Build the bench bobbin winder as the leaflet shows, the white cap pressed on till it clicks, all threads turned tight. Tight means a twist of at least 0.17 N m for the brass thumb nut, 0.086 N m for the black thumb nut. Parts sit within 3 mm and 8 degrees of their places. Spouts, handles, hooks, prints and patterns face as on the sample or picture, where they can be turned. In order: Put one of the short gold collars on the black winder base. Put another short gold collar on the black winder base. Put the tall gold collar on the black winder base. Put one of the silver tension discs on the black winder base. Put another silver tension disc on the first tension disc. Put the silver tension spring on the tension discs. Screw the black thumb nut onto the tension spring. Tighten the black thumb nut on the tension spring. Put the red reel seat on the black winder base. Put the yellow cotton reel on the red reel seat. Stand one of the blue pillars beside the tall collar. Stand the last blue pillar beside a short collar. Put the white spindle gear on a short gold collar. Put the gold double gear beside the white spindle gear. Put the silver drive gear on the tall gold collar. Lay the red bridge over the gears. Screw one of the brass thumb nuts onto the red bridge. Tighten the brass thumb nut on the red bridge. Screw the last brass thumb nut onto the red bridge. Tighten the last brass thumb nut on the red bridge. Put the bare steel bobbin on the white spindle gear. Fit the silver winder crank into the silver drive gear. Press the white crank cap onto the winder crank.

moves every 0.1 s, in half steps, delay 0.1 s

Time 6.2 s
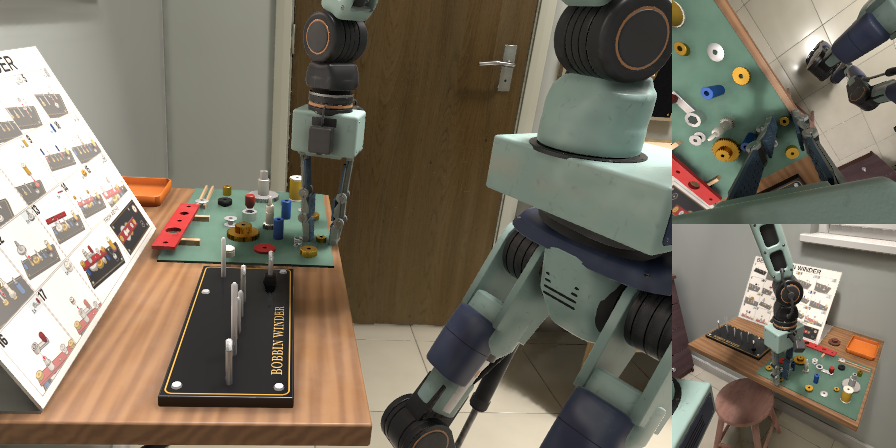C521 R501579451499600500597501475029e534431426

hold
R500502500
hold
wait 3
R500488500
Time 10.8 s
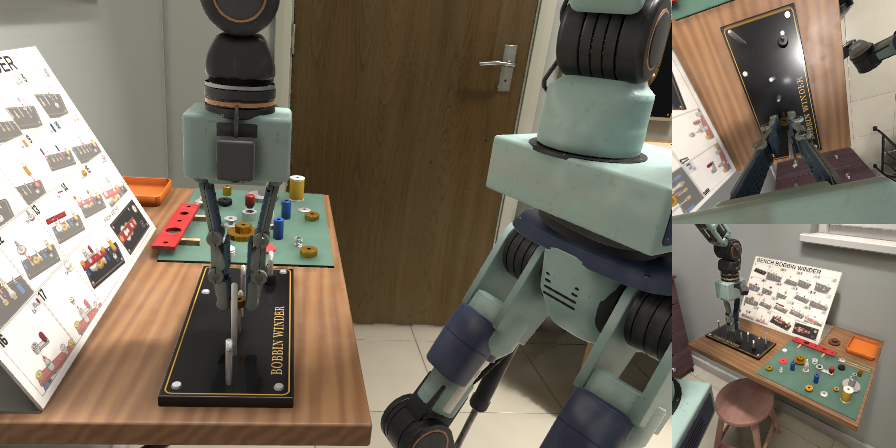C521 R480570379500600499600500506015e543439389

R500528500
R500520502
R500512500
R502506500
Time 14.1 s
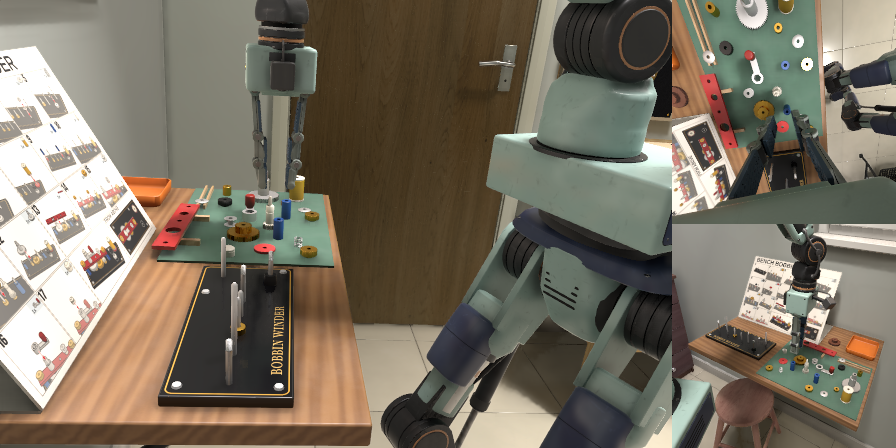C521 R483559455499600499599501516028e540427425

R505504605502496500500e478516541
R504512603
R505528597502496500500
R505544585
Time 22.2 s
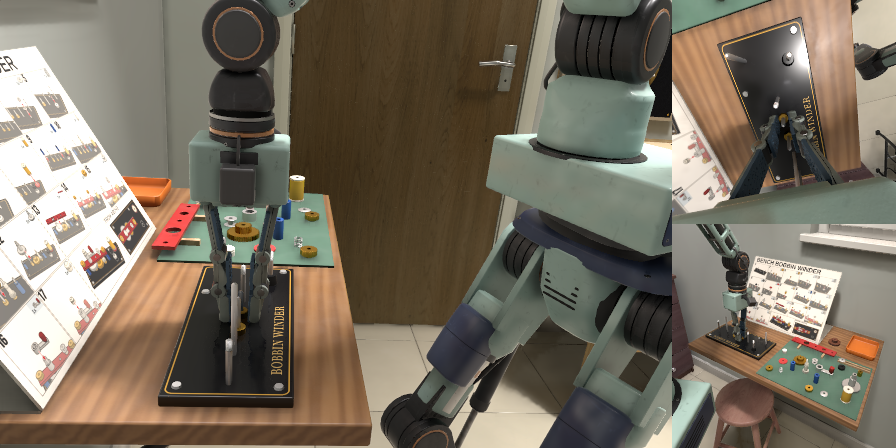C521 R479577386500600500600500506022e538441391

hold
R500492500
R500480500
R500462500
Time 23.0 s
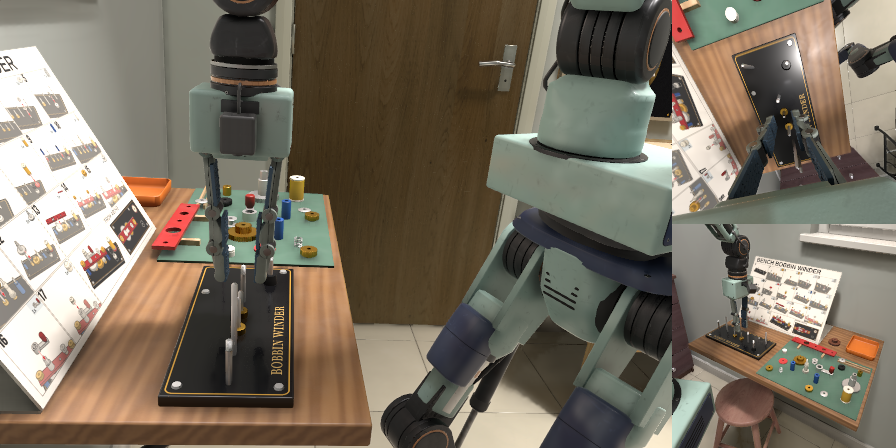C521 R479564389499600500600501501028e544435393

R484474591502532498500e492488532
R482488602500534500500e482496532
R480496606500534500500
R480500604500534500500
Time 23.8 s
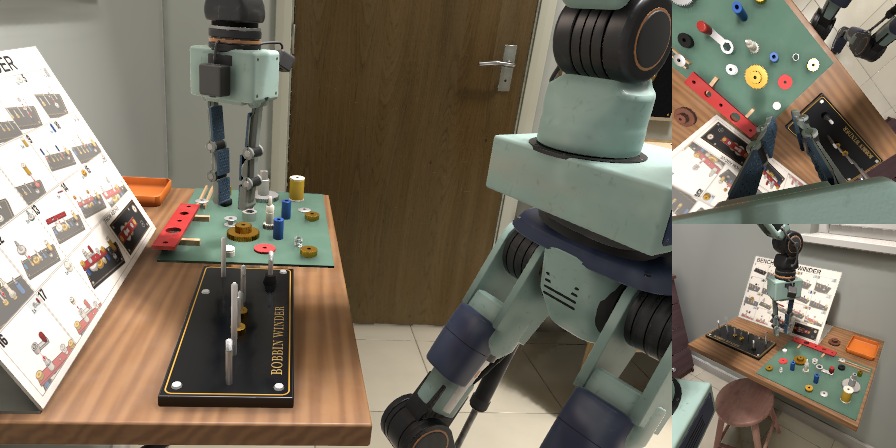C521 R470559432500600499588500452028e536434408

R480500604500534500500e464520534
R479500606500534502500
R479500608502534502500
R480500606502534500500
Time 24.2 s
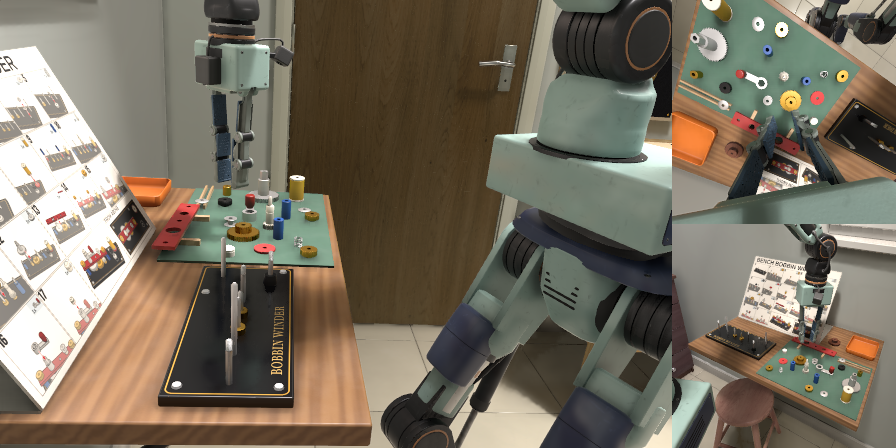C521 R466559455500600500572500431028e528438415

R480500606500534500500
R479502606500536500500e462536546
R479504606502536502500e463542548
R480512602502534502500e464544552
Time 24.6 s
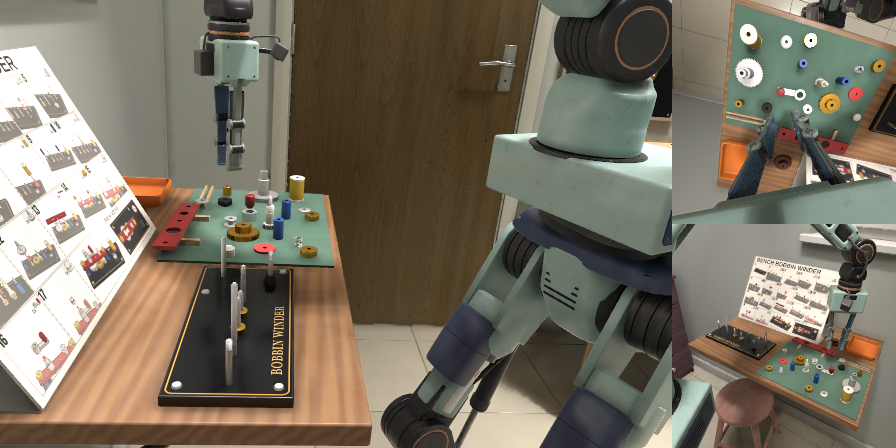C521 R461559479500600500551499414028e519445426

R483524597500532502500e464550556
R486538580500530500500
R491550555500526500500
R493546528502518502500
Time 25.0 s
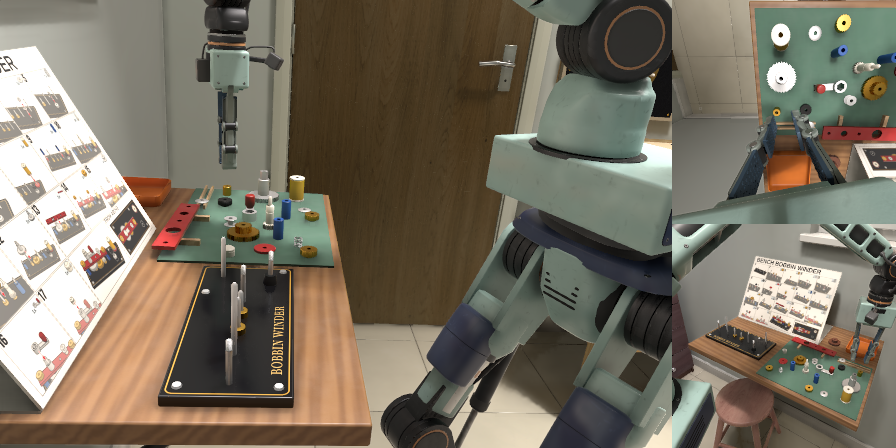C521 R457565498501600499529499404028e511457438

R498532511502510502500
R498518502500506502500
hold
hold
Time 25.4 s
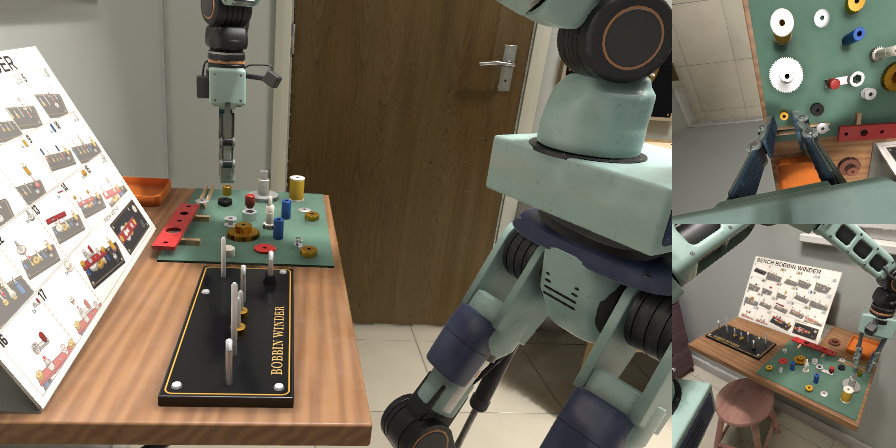C521 R457572500500600500522500402028e509462441

hold
hold
R502512498
R502524498
R502528500
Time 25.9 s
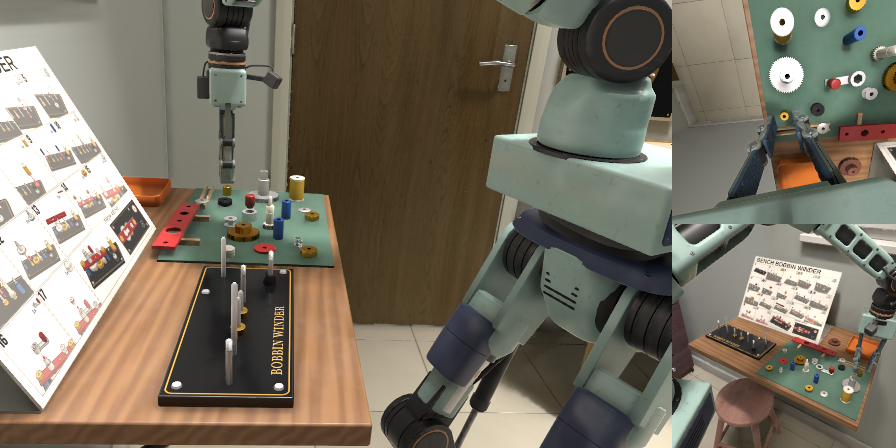C521 R457573500500600500522500402028e508462441

R500524500
R500516498
R500510498
R500504500
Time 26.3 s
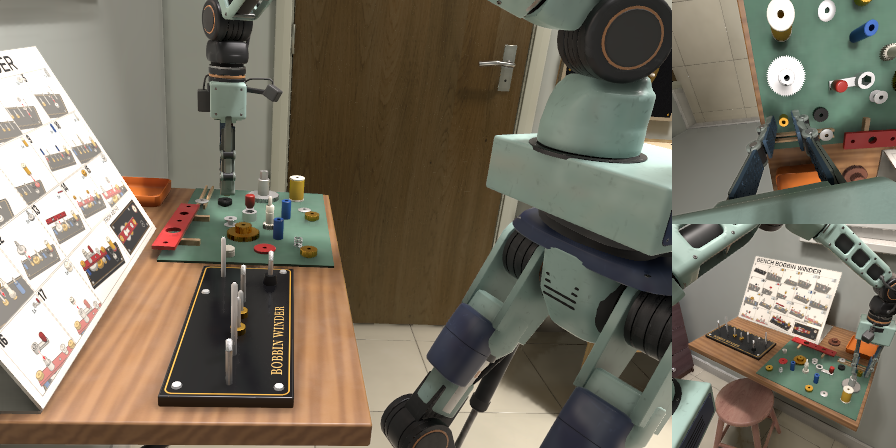C521 R457578500500600500522500402028e507465442

hold
hold
R500500500500500500483
hold
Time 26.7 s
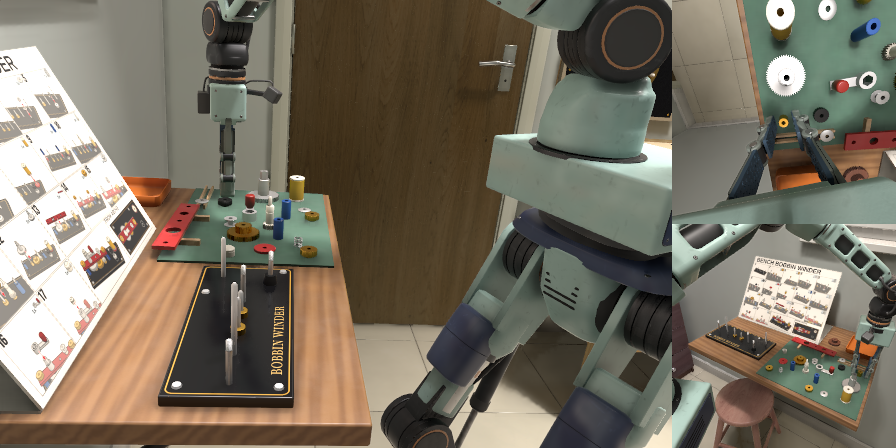C521 R457578500500600500522500402028e507465442

hold
hold
hold
hold
R500486498500498500500
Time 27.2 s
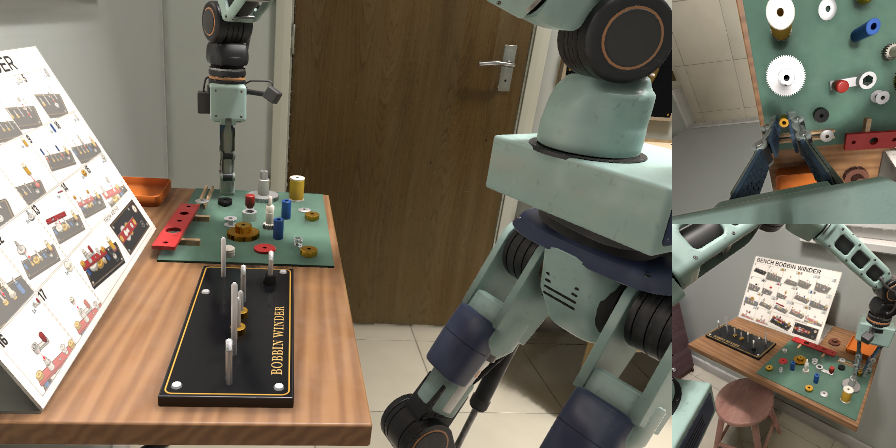C521 R457578500500600500522500402015e507465442

R500472492500496500500
R506458468500490500500
R513454440500484500500e521454451
R514458416502480500500
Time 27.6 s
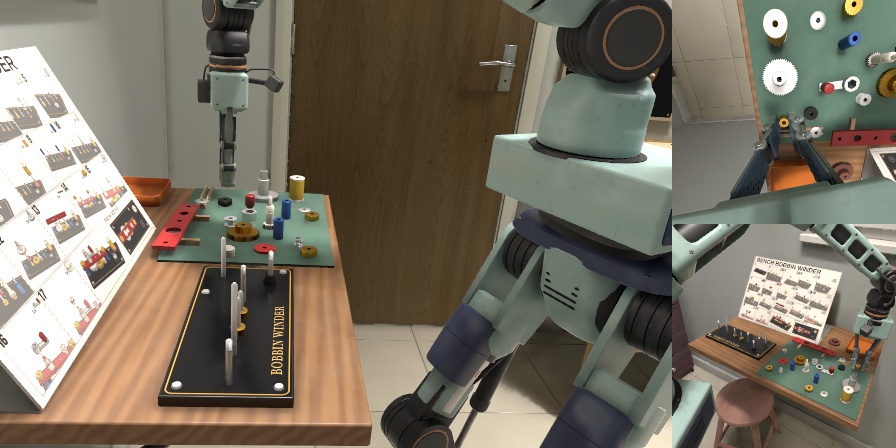C521 R458572495499600500527500404015e509460440

R515468403502478498500
R518476394500476498500
R518482396498476498500
R518484394498476498500e537466442
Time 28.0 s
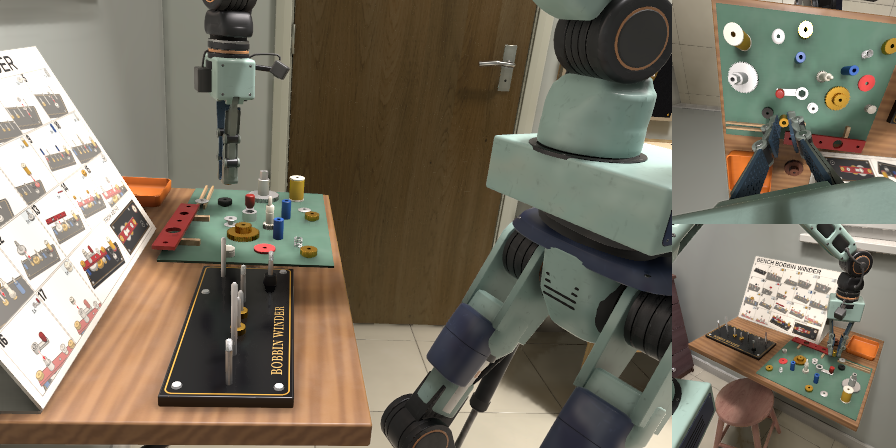C521 R462565474499600500543501410015e517449425

R518484394500476498500
R520482394500478498500
R518482396500478498500
R518482394498476498500
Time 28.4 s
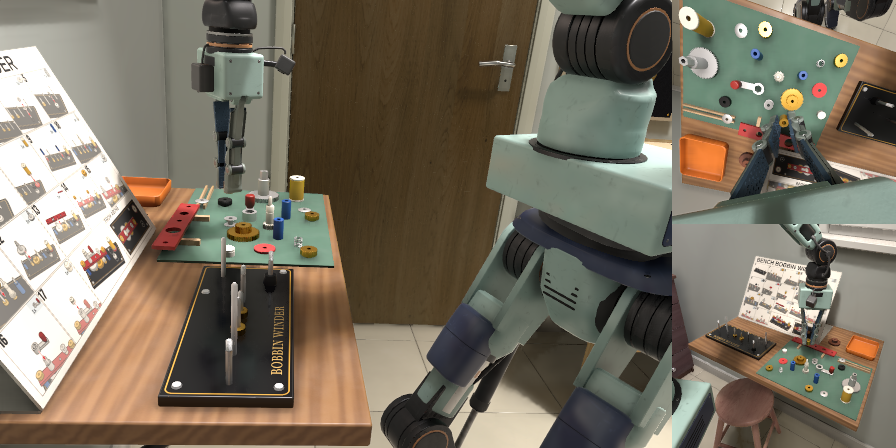C521 R466561450500600500559501419015e526441413

R518484394500476500500e542478457
R517482393500478500500e544480454
R518482394500478498500e541484461
R518484394498476498500e540486467
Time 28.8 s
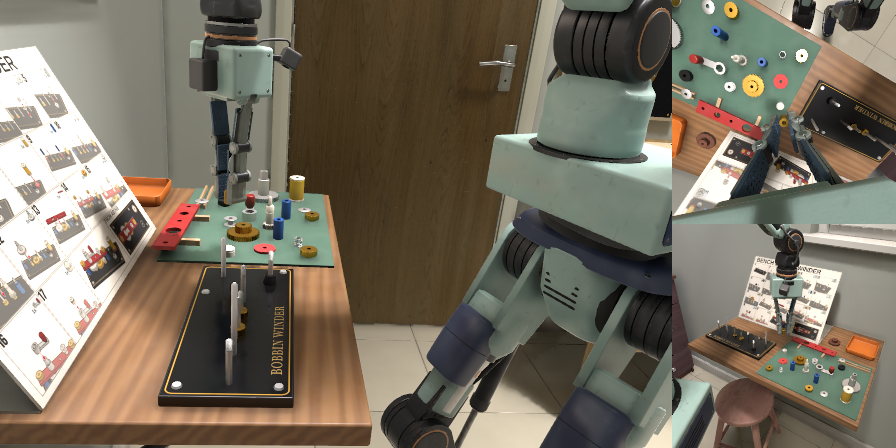C521 R470557427499600501572501431015e536436404

R518484394498476500500e539486470
R517482393500476500500e537488470
R517482393500478500500e535494471
R518484396498478498500e531498473
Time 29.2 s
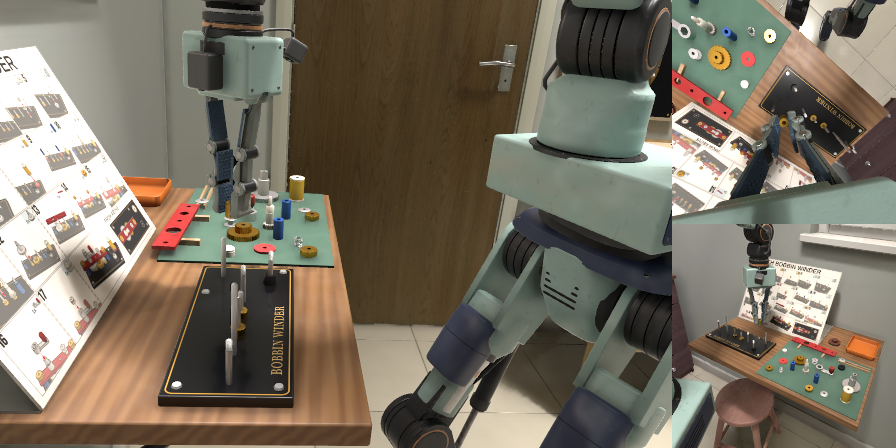C521 R474553403499600501583501445015e545433397

R518484396498476498500
R516488395500476500500
R516496399500478500500
R516508415500482500500
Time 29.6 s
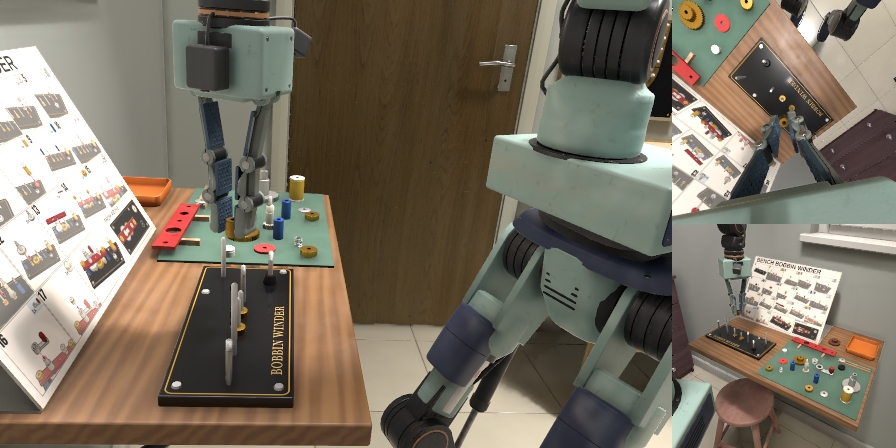C521 R478550381500600501592500460015e551433391

R509518435498486500500
R505522462498490500500
R501520485498494500500
R502512498
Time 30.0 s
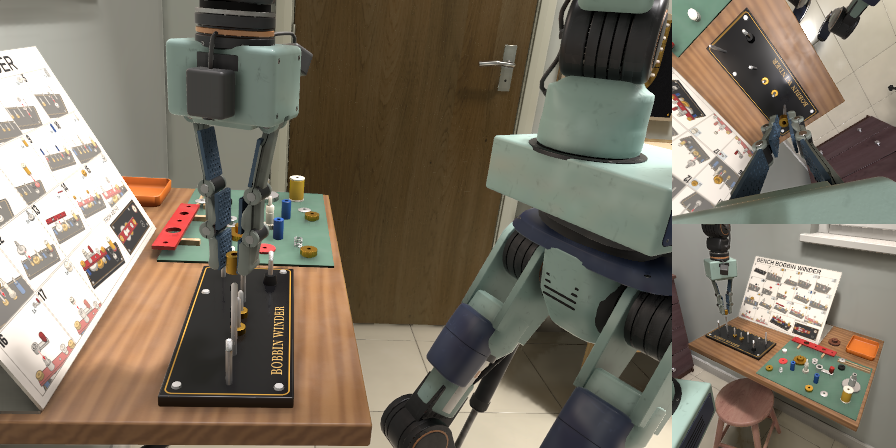C521 R480554369500600500595500469015e552436386

hold
R500500500500500500500
hold
hold
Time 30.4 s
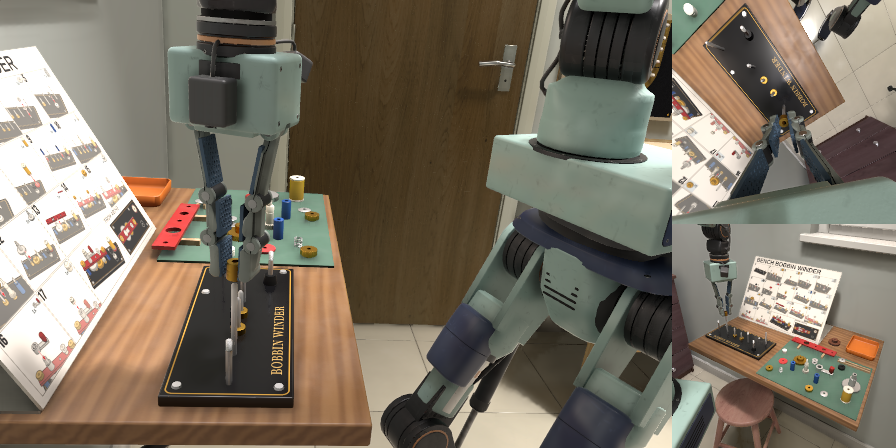C521 R480555368500600500595500470015e552436385

hold
R500502502
R500506500
R500508500
R500510500
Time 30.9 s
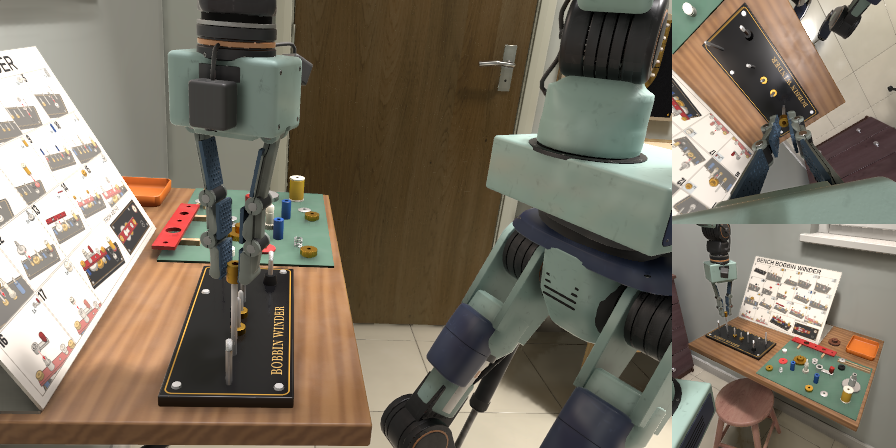C521 R480556368500600500595500470015e551436385

R500510502
R500508500
R500506500e500506492
R500504500
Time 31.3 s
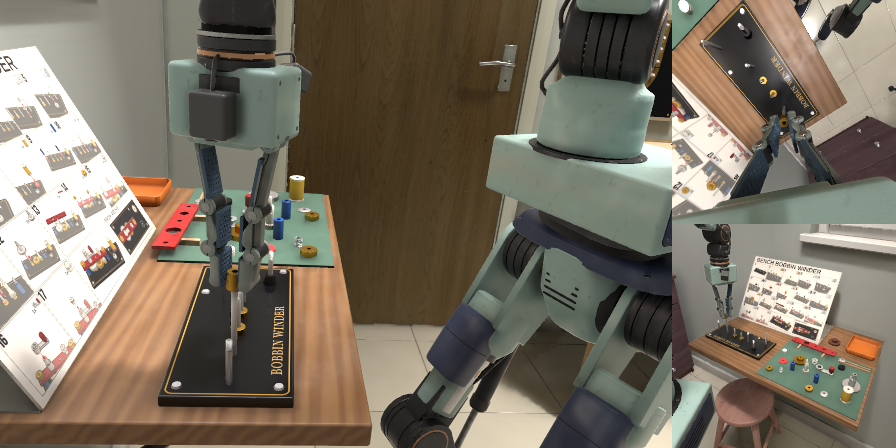C521 R480558369500600500595500470015e551437385

R500502500
hold
hold
R500506500
R500514500
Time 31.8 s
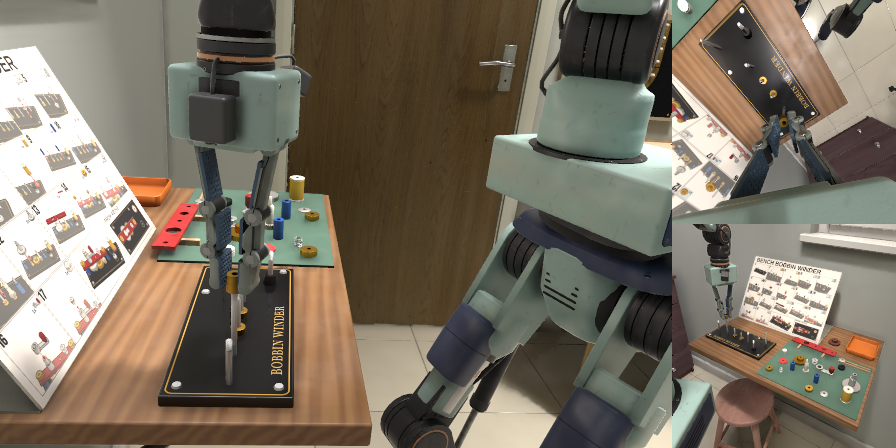C521 R480559369500600500595500470015e551438384

R500522500
R500528500
R500532500
R500534500
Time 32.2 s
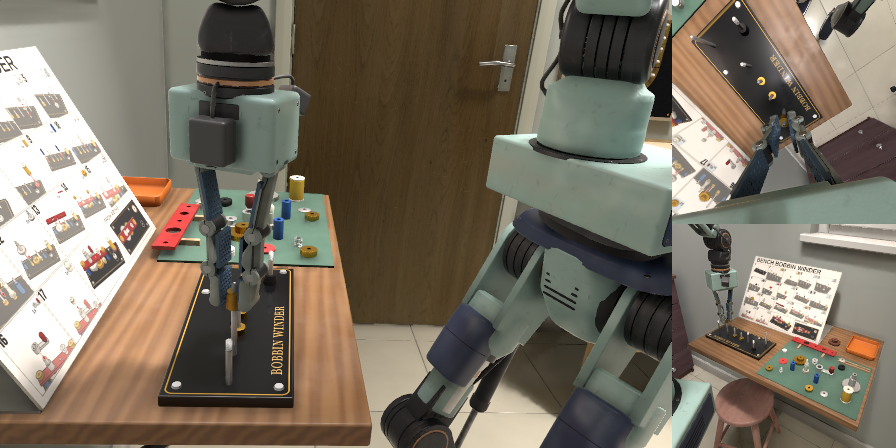C521 R480564369500600500595500470015e549440383

R500534500
R500534500
R500532502
R500530500
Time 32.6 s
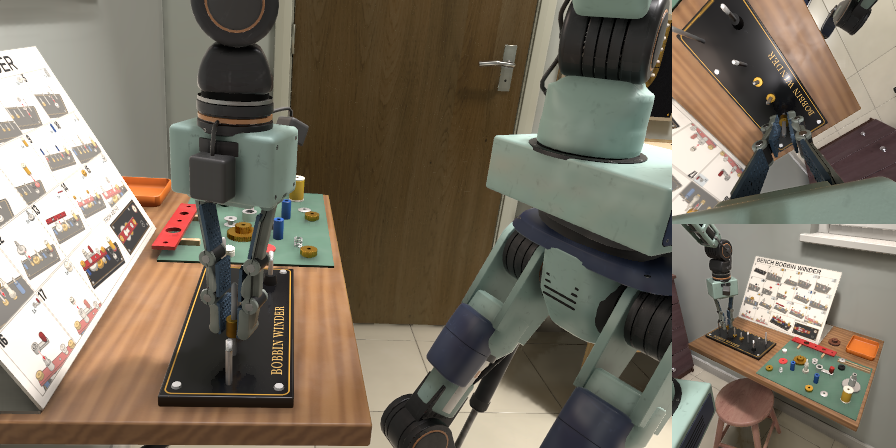C521 R480571369500600500595500470015e546443381

R500522500
R500516500
R500510500
hold
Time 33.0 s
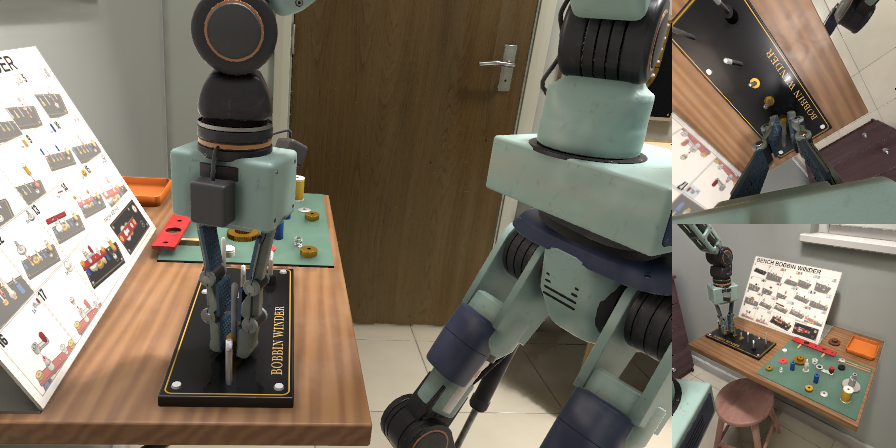C521 R480576369500600500595500470015e544446380

hold
R500500500500500500516
hold
hold
hold
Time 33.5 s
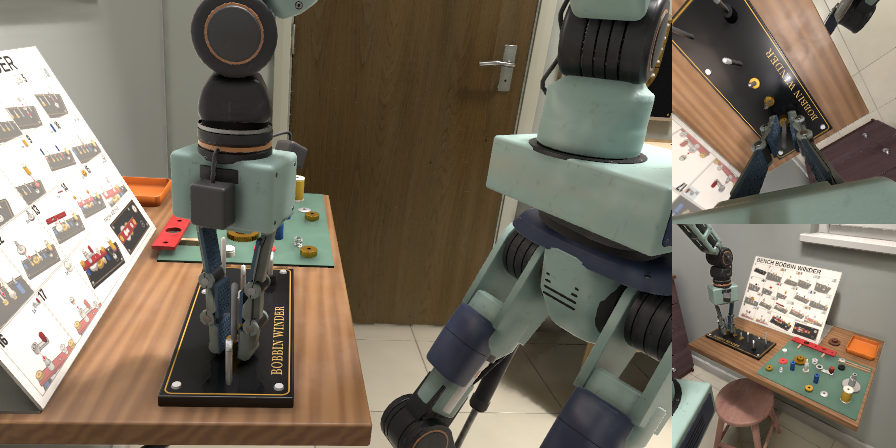C521 R480576369500600500595500470022e544446380

R500496500
R500486500
R500470500
R500444500e524474505
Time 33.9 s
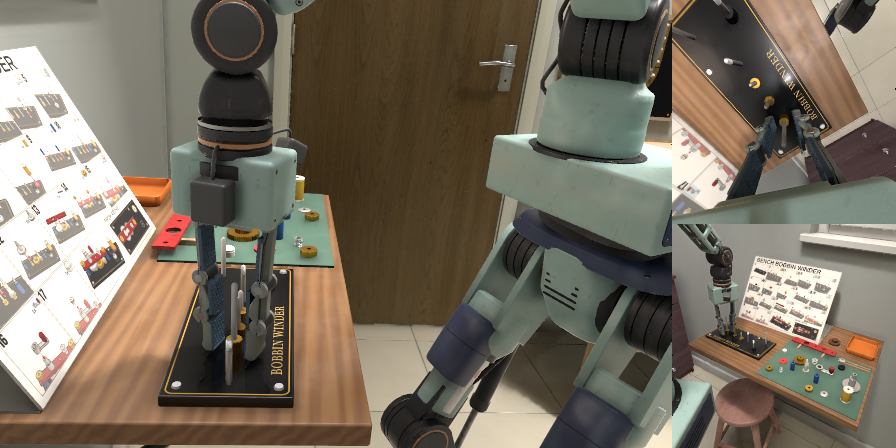C521 R480575369500600500595500470031e544445380

R502424500e533466512
R500420500e530466518
R501428506e526468519
R504448528
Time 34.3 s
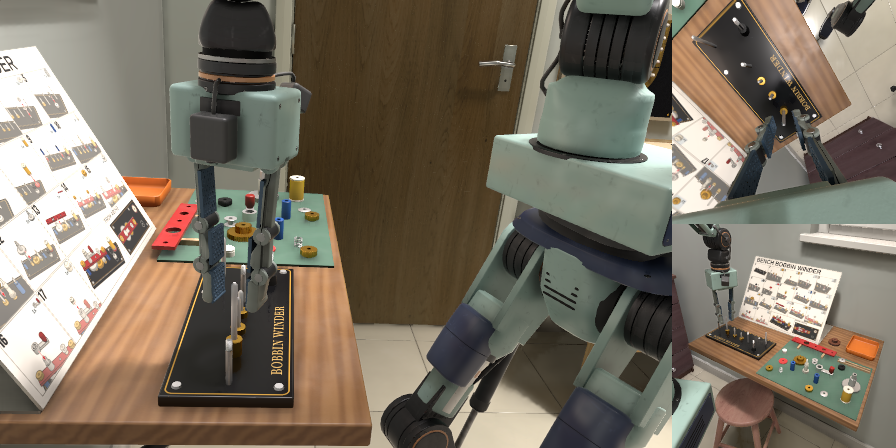C521 R480560369499600499595500470031e550438383

R507464554500498498500
R508482582
R511496598
R515506605502498500500
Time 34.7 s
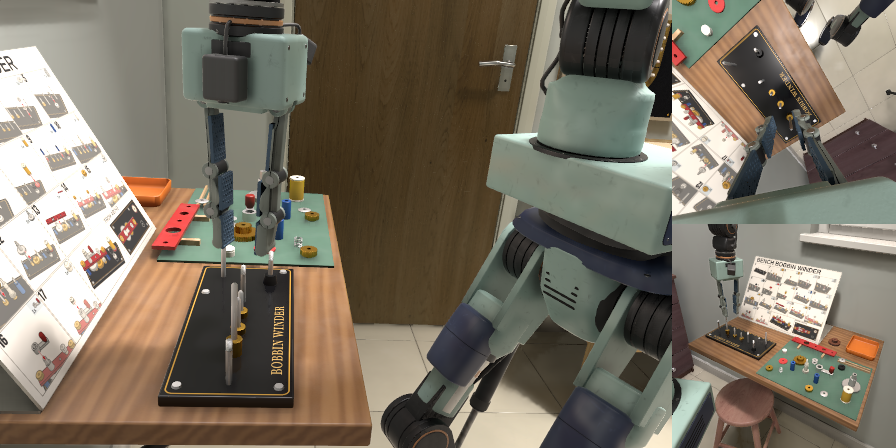C521 R481552380500600499596500471031e553431391

R513510607
R513512606e493488536
R513514606500500500500e491490536
R515514607500498500500e485492538
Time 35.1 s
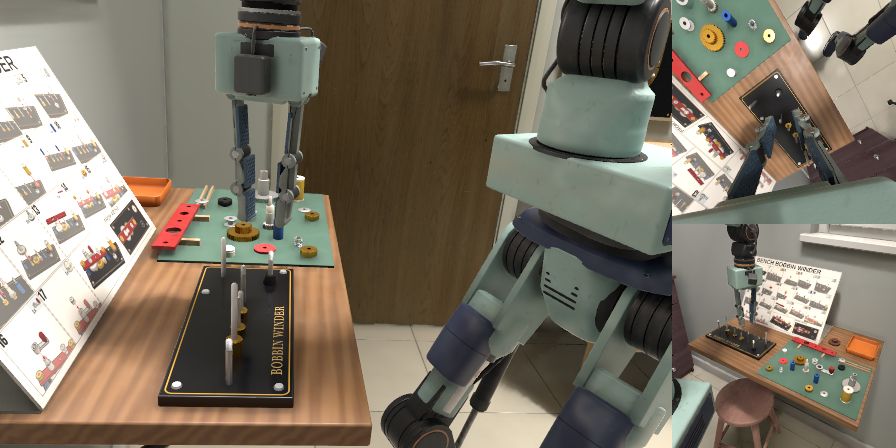C521 R484553403500600500596500472031e552427401

R513512607
R513512604
R513514606
R513514606502498500500
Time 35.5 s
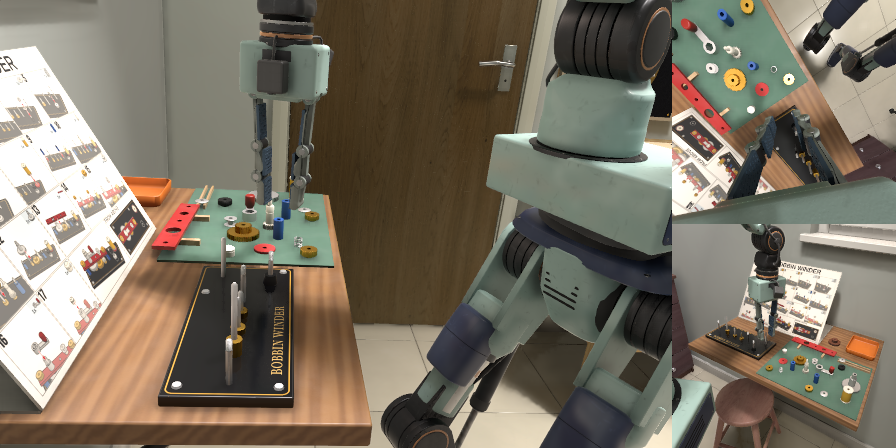C521 R487556427500600499596500473031e548425410

R513514606
R513512606
R513512606e474510542
R513514607500498500500e470514545
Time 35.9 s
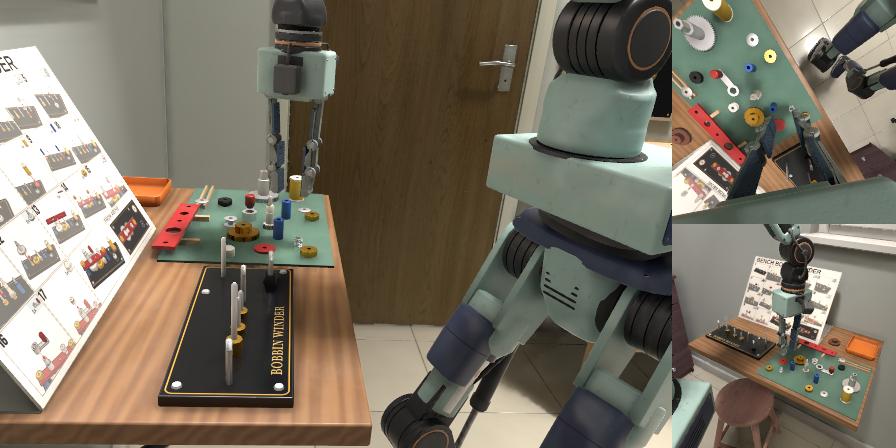C521 R490559450500600500596500473031e543426420

R513518606
R512528602
R510538592502498502500
R508546570
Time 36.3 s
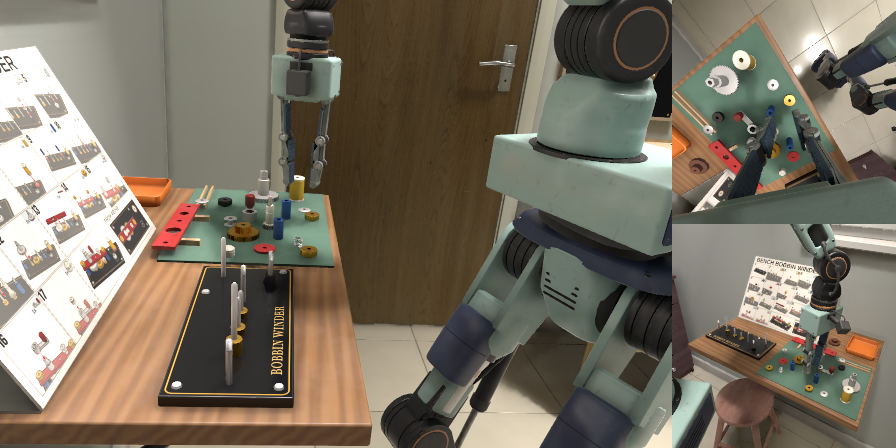C521 R492564473500600499597500474031e535430432

R505548544
R502540520
R502526508
R500512502
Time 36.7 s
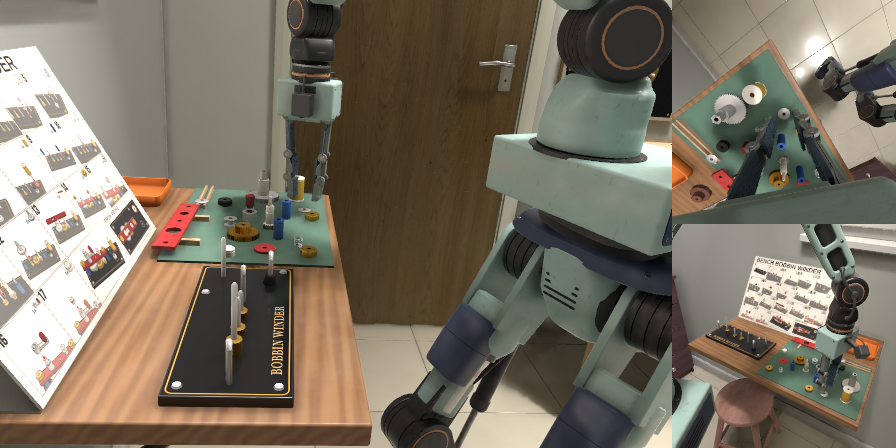C521 R493574484500600500597500475031e528436440

hold
hold
hold
R502510498
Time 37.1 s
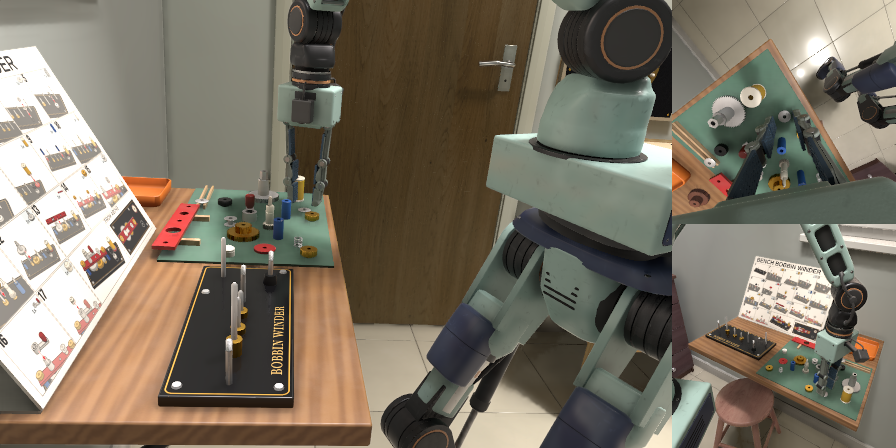C521 R493575485499600500597501475031e528436441

R502522498
R502522500
R500514500
R500506500
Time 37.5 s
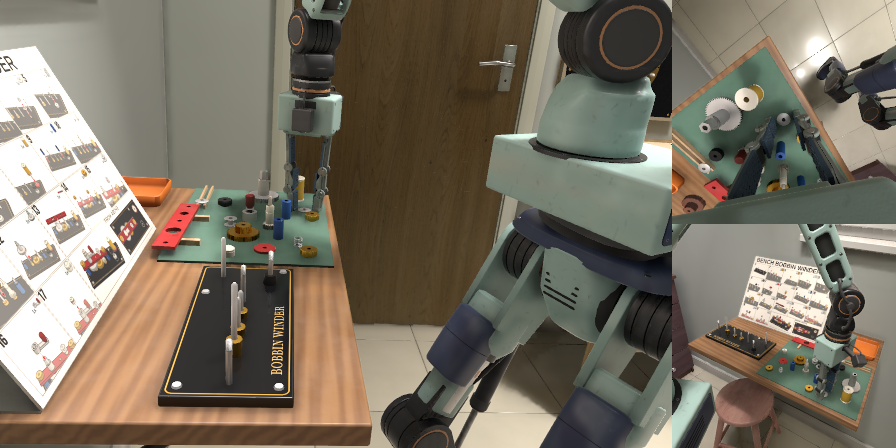C521 R494579484499600500597501475031e526438442

hold
hold
R500504500500500500490
R500504500500500500490
R498504500500500500490
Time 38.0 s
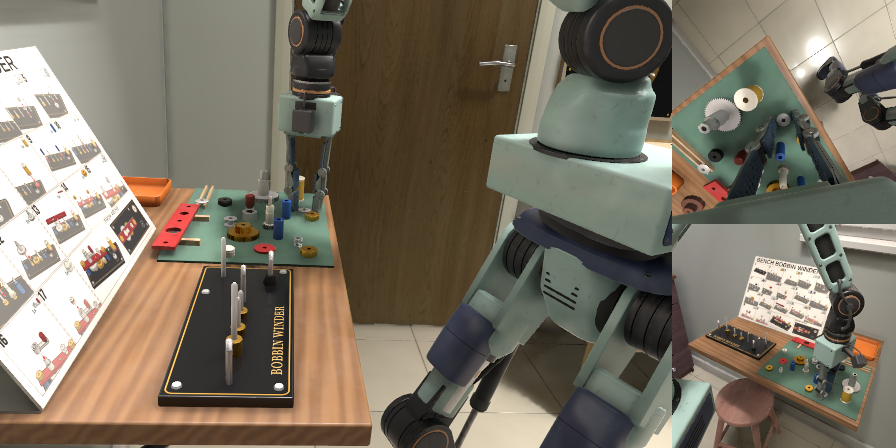C521 R494579484499600500597501475026e526438443

R498502500500500500494
hold
hold
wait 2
R500490500e502496487
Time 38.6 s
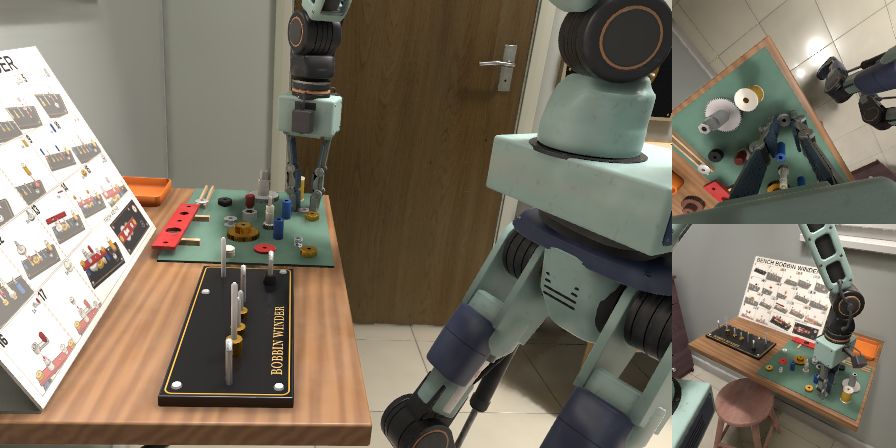C521 R494579484499600500597501475021e526438443

R500474498
R498456492500498500500
R499446484500496500500
R495450456500494498500
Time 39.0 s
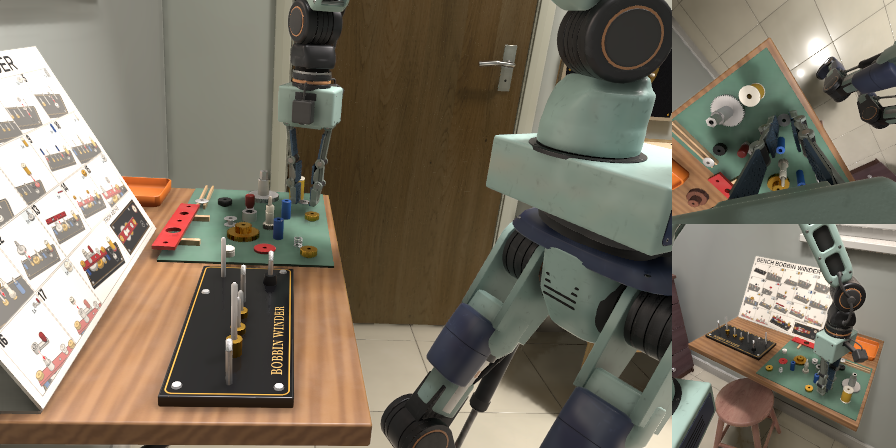C521 R493574484499600500597501476021e528436440

R491458426500490498500
R489468406500488498500
R488480400500488500500
R487486396500488500500
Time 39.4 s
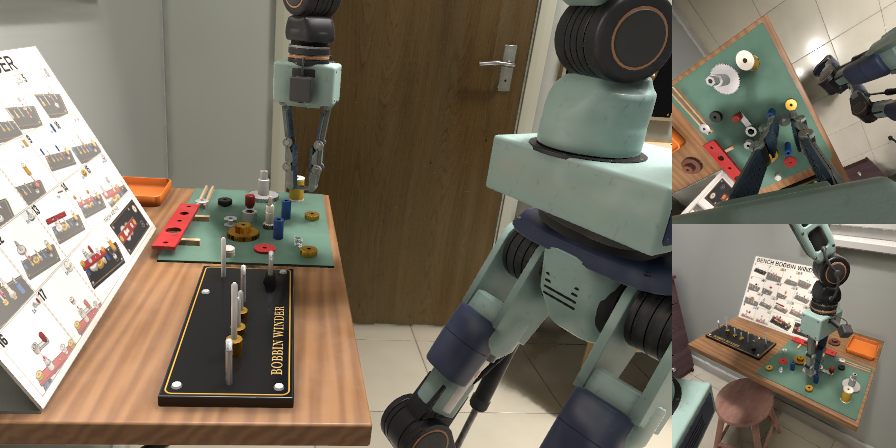C521 R492564469500600500598500482021e536429430

R487488394500490500500e524490448
R487488394498488500500e522494449
R487490394498488498500e522496455
R487490394498488498500e522498459
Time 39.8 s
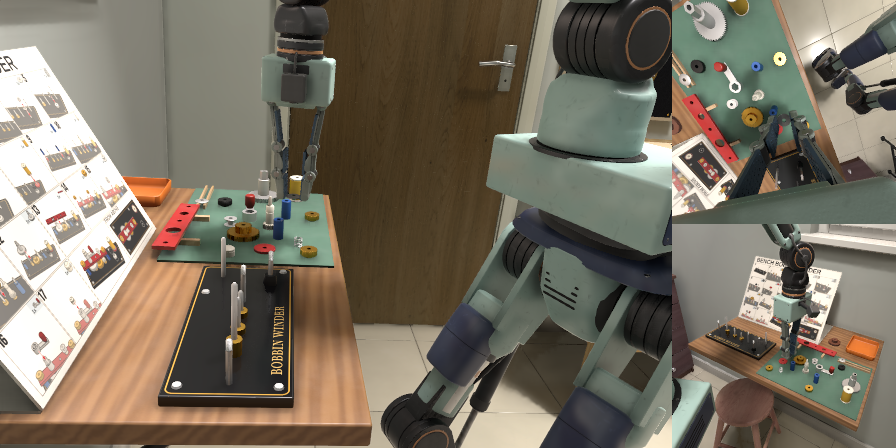C521 R489561446499600501600501491021e542426419

R487490394500488500500e521498461
R487494396500488500500e515502462
R488502400498490500500e507508462
R490514418498492500500
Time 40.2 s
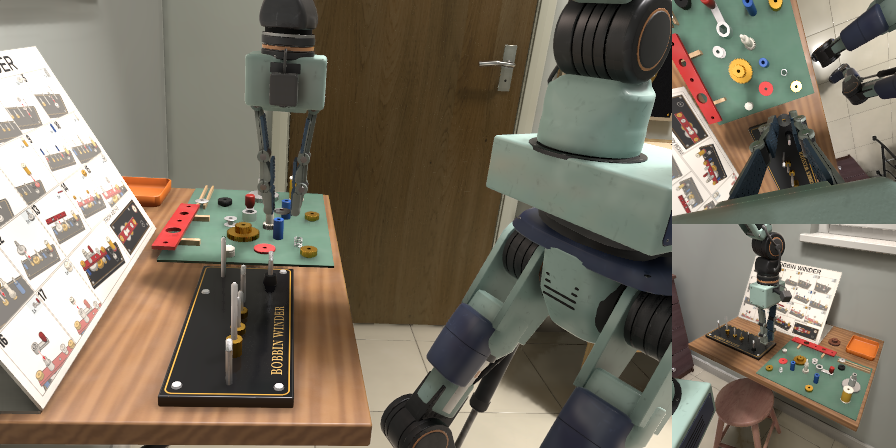C521 R487559423500600501600500500021e547426409

R492522438498492500500
R495524466498494500500
R497520486
hold
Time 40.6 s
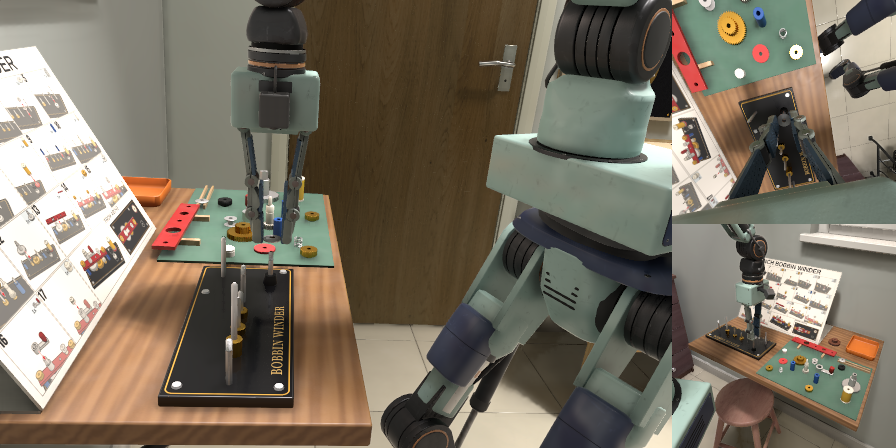C521 R485563409500600500600500506021e545429403

R500504500
hold
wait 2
R502502502
R502504502
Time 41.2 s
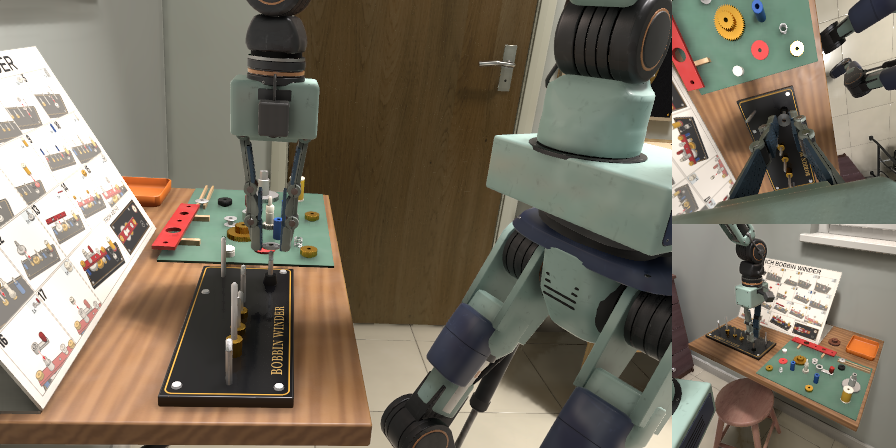C521 R485565409500600500600500506021e544430403

R500508500
R500510500
R500510500
R500510500
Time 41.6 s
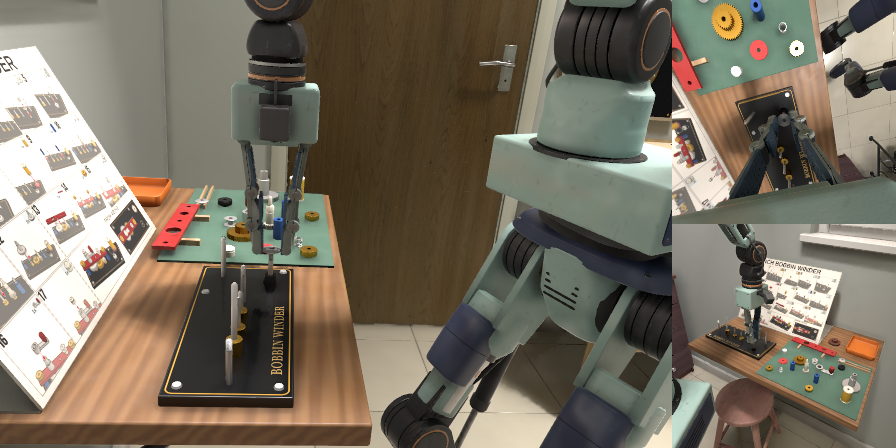C521 R485566409500600500600500506021e544430403

R500510500
R500510500
R500510500
R500510500
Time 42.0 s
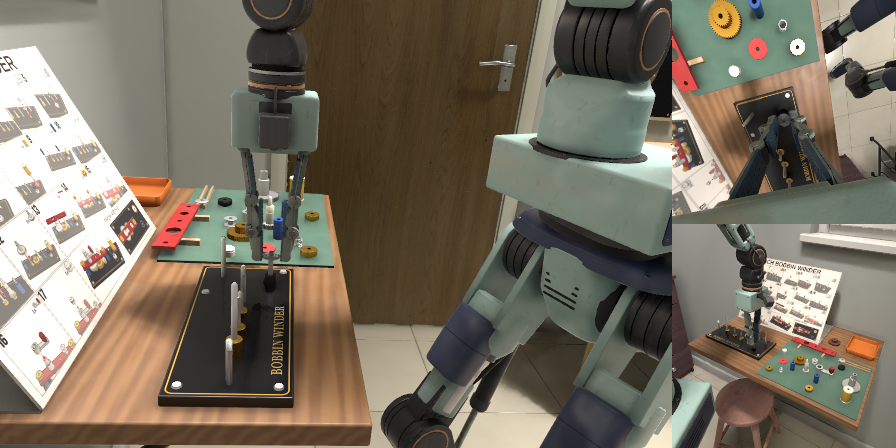C521 R485569409500600500600500506021e542432403

R500500500
hold
hold
hold
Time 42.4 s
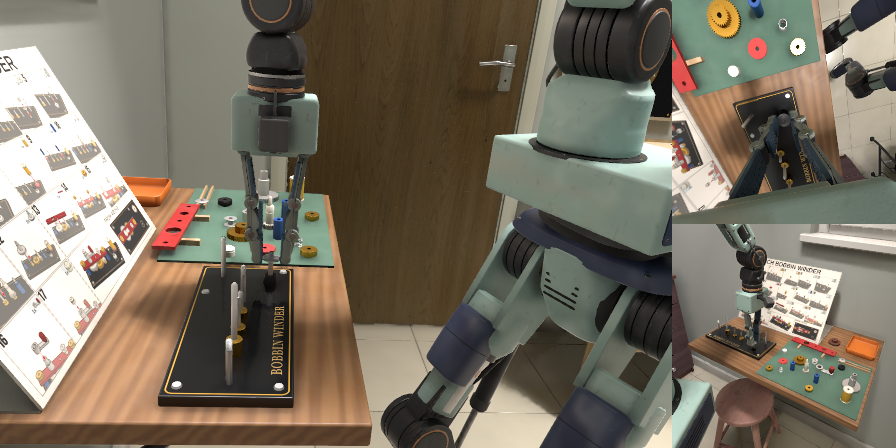C521 R485569409500600500600500506021e542432403

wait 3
R500500498
R501502496
hold
R504502499500498500500
R505502503
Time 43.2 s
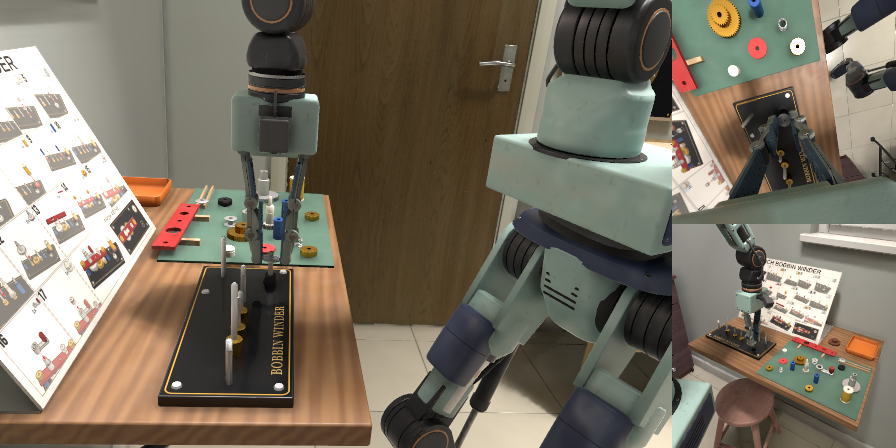C521 R485569408500600500600500506021e542432402

R501502506
R499502504
R496502501
R498502498
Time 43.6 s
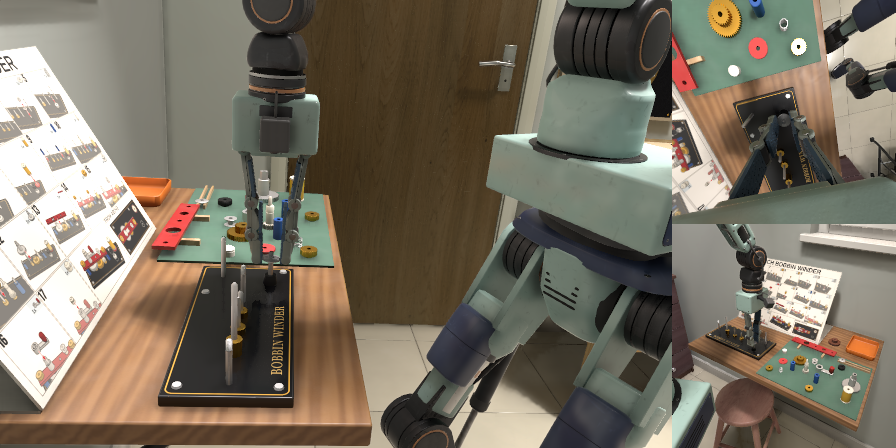C521 R485569409500600499600500507021e542432403

R500502500
R502504500
R502506500
R502508500
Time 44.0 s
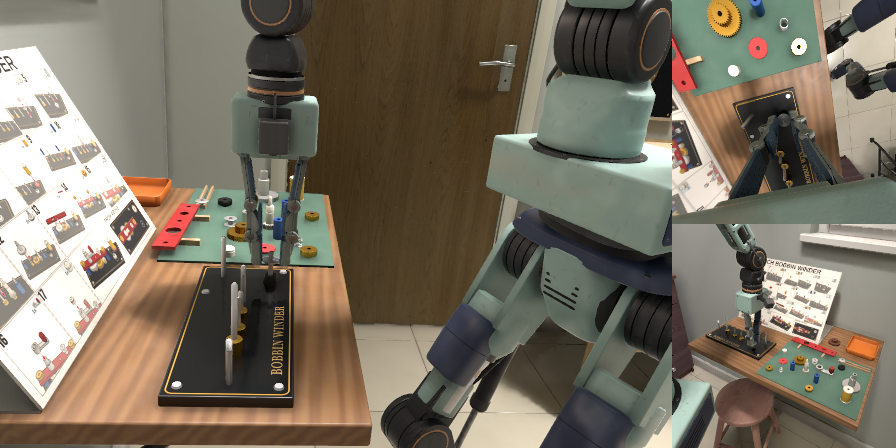C521 R485570409500600500600500507021e541432403

R500510500
R500510500
R500510500
R500510500
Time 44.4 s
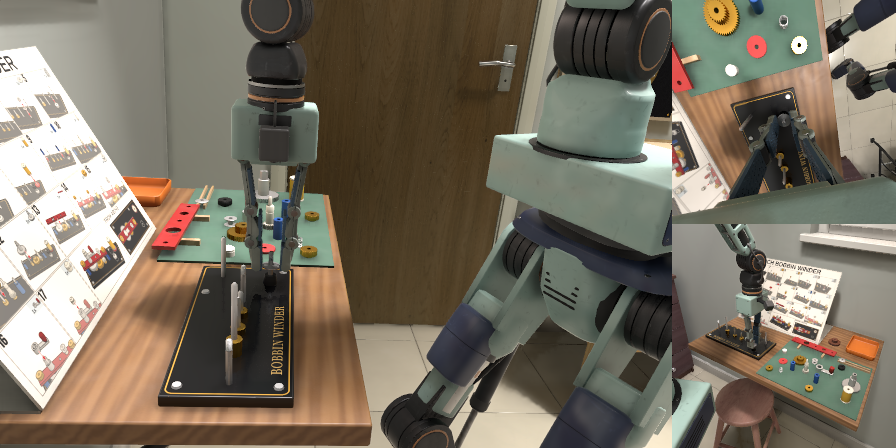C521 R485572409500600500600500507021e540433402

R500510500
R500506500
hold
hold
